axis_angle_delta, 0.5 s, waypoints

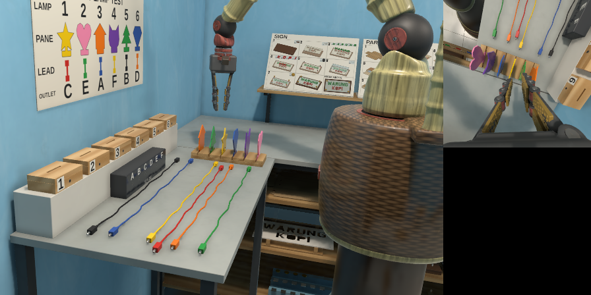R 581 -318 204, -1 1 -100, 92 38 -1, 22. Base. Camera 206 1171 471, 23 -94 -27, -97 -25 6

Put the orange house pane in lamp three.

position: 4.2 -0.4 -2.5; rotation: -0.01 -0.02 -1.00 21.7
